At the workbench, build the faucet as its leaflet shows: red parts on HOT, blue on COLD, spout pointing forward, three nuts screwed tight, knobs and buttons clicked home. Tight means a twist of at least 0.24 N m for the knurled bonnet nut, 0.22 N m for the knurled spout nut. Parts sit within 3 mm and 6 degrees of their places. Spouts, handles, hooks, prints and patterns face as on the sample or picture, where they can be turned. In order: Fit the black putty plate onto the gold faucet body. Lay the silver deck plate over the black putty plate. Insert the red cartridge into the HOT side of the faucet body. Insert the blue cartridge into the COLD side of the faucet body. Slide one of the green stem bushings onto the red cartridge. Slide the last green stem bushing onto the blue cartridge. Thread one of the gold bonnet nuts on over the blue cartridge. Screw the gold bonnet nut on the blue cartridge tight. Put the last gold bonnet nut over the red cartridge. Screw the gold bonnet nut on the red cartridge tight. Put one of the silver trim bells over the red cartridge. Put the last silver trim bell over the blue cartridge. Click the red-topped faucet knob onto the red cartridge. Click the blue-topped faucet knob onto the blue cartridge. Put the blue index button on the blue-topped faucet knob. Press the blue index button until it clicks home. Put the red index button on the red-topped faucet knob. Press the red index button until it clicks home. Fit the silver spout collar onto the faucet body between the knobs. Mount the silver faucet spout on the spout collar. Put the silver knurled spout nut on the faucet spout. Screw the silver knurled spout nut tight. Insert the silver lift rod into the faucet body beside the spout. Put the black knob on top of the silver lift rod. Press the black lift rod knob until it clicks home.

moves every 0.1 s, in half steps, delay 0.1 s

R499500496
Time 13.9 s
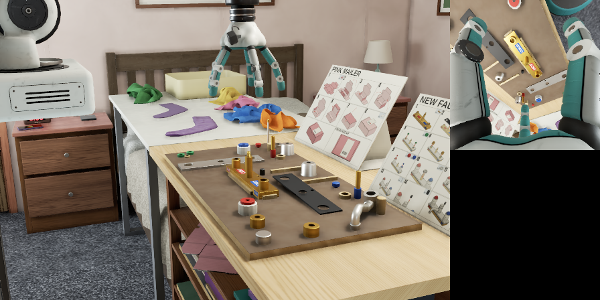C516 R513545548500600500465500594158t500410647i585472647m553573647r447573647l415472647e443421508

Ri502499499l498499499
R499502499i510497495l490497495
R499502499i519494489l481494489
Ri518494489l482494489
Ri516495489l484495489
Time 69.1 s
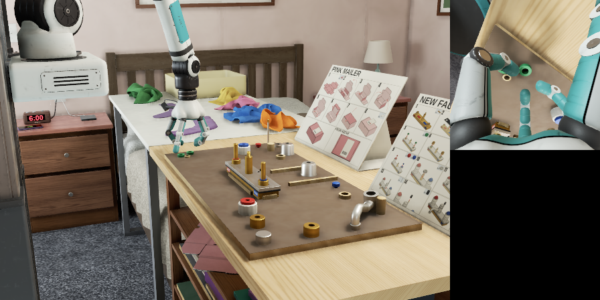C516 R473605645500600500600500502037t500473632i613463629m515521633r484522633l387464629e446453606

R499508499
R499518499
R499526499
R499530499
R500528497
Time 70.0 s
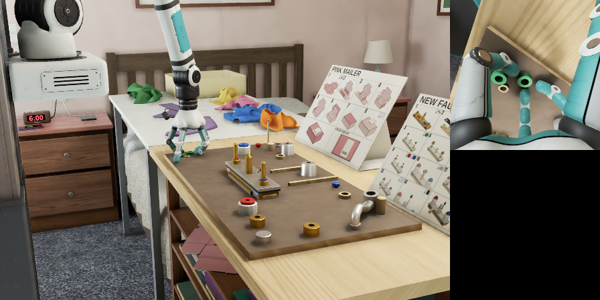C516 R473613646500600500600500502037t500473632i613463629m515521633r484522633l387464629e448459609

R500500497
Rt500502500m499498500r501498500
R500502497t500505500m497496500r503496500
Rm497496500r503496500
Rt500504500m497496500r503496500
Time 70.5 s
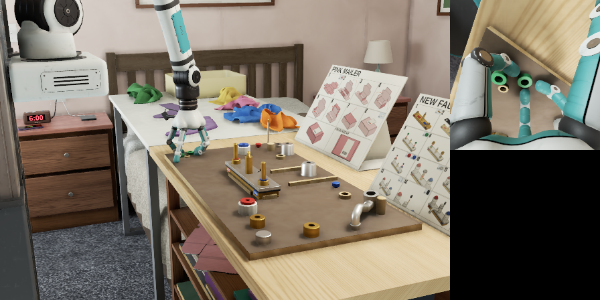C516 R473613645500600500600500502030t500477632i613463629m513518633r486519633l387464629e448459609

Rt500504500m497496500r503496500
Rt500504500m497496500r503496500
Rt500504500m497496500r503496500
Rt500504500m497496500r503496500
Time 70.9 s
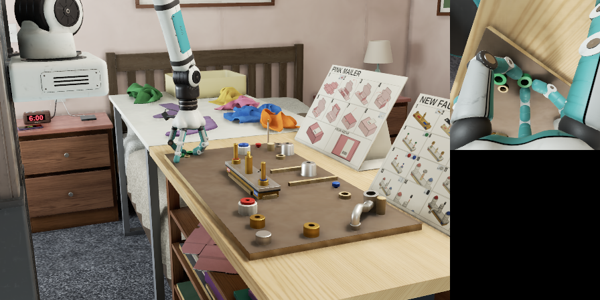C516 R473613645500600500600500502021t500481633i613463629m510514633r489515633l387464629e448459609

Rt500500499m499499499r500499499
Rt500502498i498501502m499498498r501498498l502500502
Rt500504496i494502505m498497496r502497496l506502505
Rt500506497m497496497r503496497
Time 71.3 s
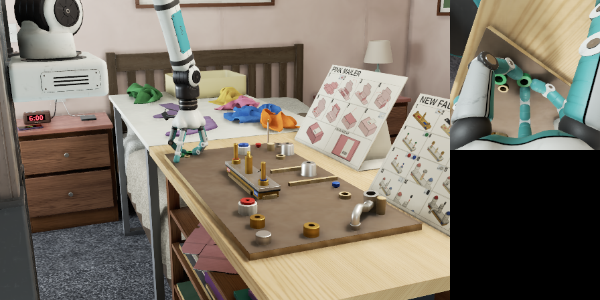C516 R473613645500600500600500502019t500481632i612463630m510514632r490514632l388464630e448459609

Rt500505497i494502505l506502505
R500492497i494502505l506502505
R503482494i494502505l506502505
R511468480500502500500i494502504l506502505
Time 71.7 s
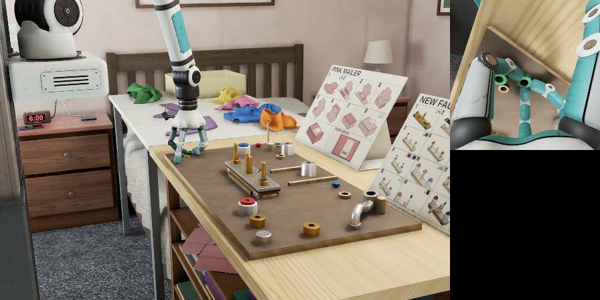C516 R473612645500600500600500502018t500482632i605466636m510513632r490514632l395466636e448458608

R523460463i494502504l506502504
R536454445i494502504l507502504
R543456430i494502504l505501503
R549460421i494502504l505501503
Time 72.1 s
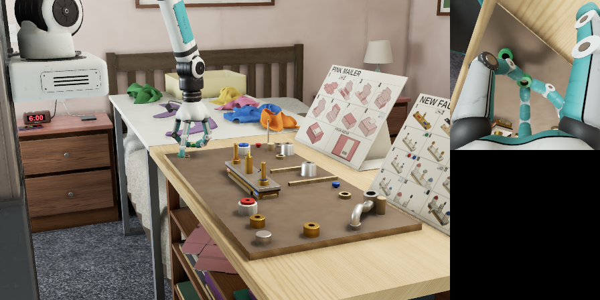C516 R479603637500600500600500501018t500482632i598468641m510513632r490514632l402469641e451449599

R552462418500502500500l505502503
R550464417
R550466417
R550470417
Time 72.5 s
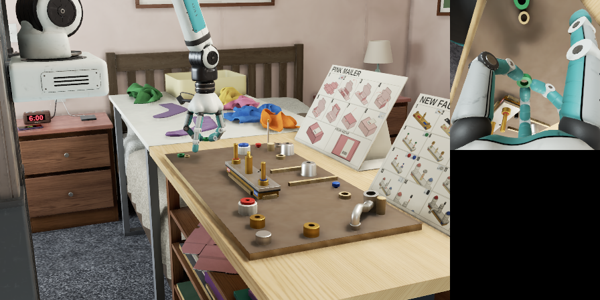C516 R490595620500600501600500500018t500482632i593470644m510513632r490514632l407470644e455442586

R552470418i501500499l502500501
R553472417500502500500
R552478418
R544488428i498501501
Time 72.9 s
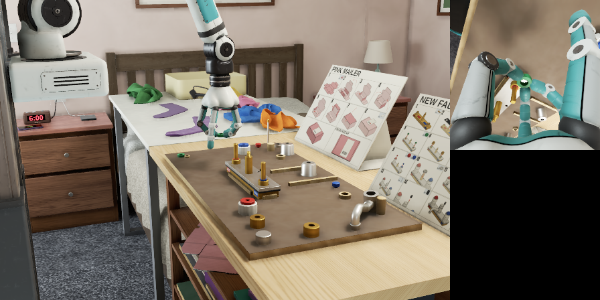C516 R502589603500600501600500500018t500482632i593470644m510513632r490514632l409470645e459438575

R536500442
R522510462
R510514479
R503510492
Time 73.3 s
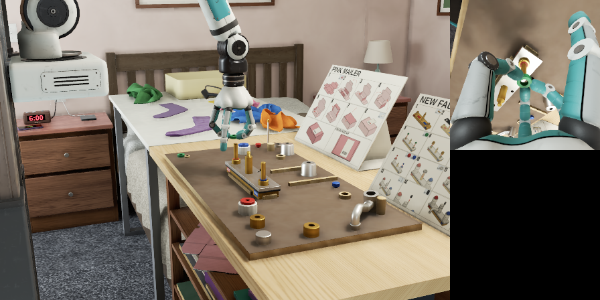C516 R509589592500600501600500500018t500482632i591470644m510513632r490514632l409470645e462439570

R500504497499500499500
R499502499
hold
hold
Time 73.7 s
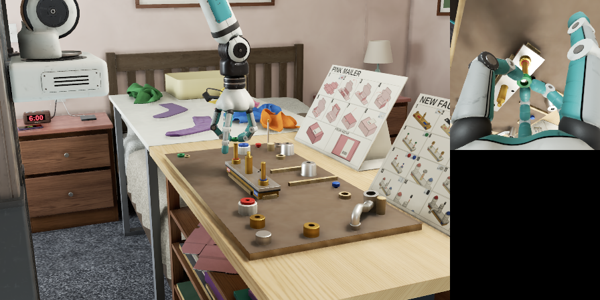C516 R509590592500600500600500500018t500482632i591470645m510513632r490514632l409470645e462440570

R499504499
R500506500
R500510500
R499512499
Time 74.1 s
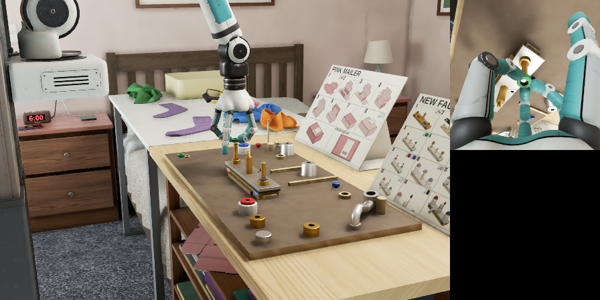C516 R509591592500600500600500500018t500482632i591470645m510513632r490514632l409470645e463440571

R499514499
R500512497
hold
hold
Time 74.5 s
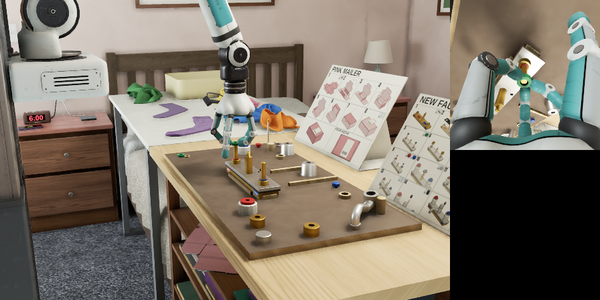C516 R509593592500600500600500500018t500482632i591470645m510513632r490514632l409470645e464442571

hold
R497510497
R499520499
R499534499
R500542497
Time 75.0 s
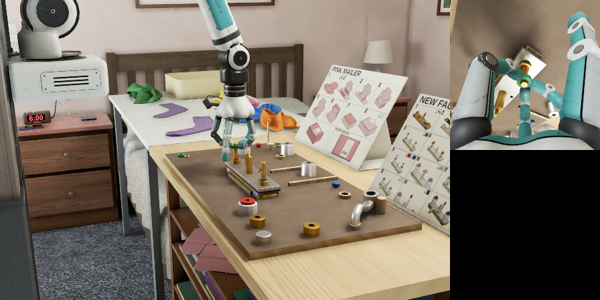C516 R509597592500600500600500499018t500482632i591470645m510513632r490514632l409470645e466444572

R500538497
R499526499
R499512499
hold
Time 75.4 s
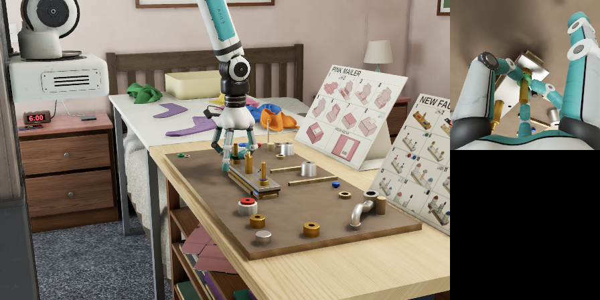C516 R509602592500600500600500499018t500482632i591470645m510513632r490514632l409470645e469448574

hold
Rt500502499m499498499r501498499
Rt500501500m500499500r500499500
R499498499t500499500m500501500r500501500
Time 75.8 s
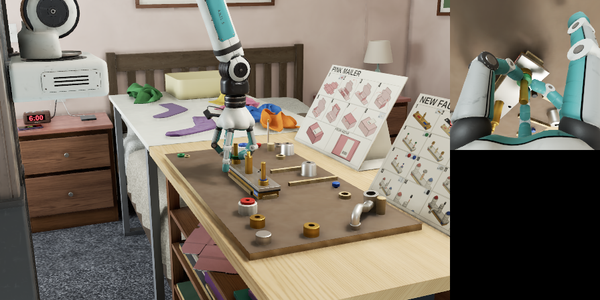C516 R509602592500600500600500500019t500481632i591470645m510513633r490514632l409470645e469448574

R499496499m500501500r499501500
R497488497t500499499m501501499
R497476497500498500500t500499499m501501499r499501499
R499456499500488500500t500495499i501500499m504504499r497505499l499500499
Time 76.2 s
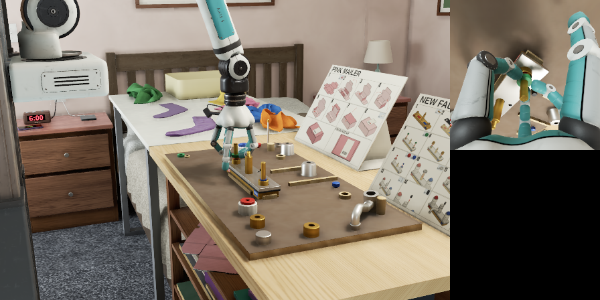C516 R509599592500600500600500500022t500480632i591470645m511515632r489515632l409470645e468446573

R494440503500476500500t500493500i511496493m505507500r495507500l489496493
R487436513500468500500t500494501i513496492l484495490
R477442522500466500500t500497501i515495490l483495488
R466460534500464500500i512496491l489497491
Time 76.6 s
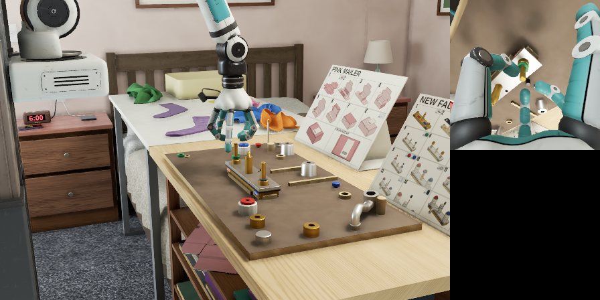C516 R506586595501600500598499521037t500473632i603467637m515521632r484522632l394466636e459437572

R457478545501464501500i509497492
R453496549500464503500i506498495
R453508549500464500500
R452518548500464500500
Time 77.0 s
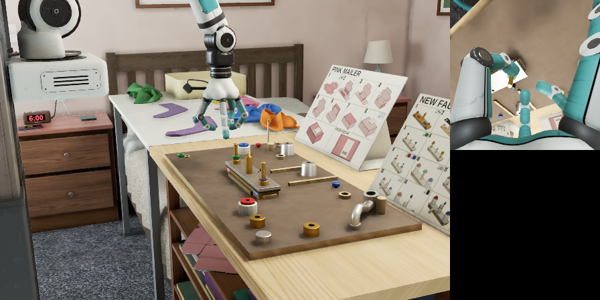C516 R497584605500600500589500546038t500473633i613463629m516522632r484522633l394466635e453435577

R453524546500466500500
R456526546501466501500
R456528546501464501500
R454530545500464500500
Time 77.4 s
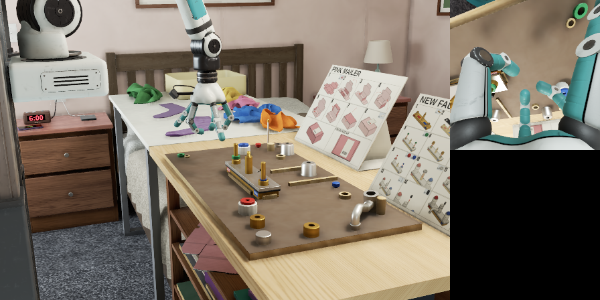C516 R487589616500600500574501568038t500473633i613463630m516522632r484522633l394466635e451438585

R454530545501464499500
R454530545503464500500
R456530546501464501500
R456532546500464500500
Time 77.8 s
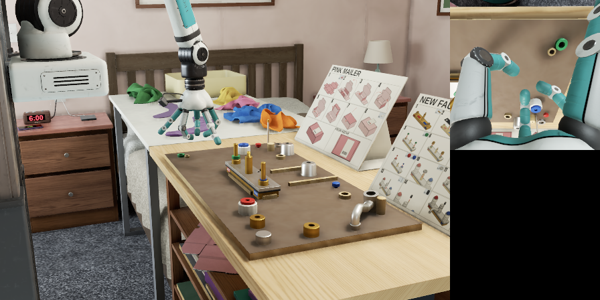C516 R476597627500600500550500587038t500473633i613463630m516522632r484522633l394466635e448442593

R456532546500464500500
R456532543501466501500
R460532539501468501500
R470526529503476500500
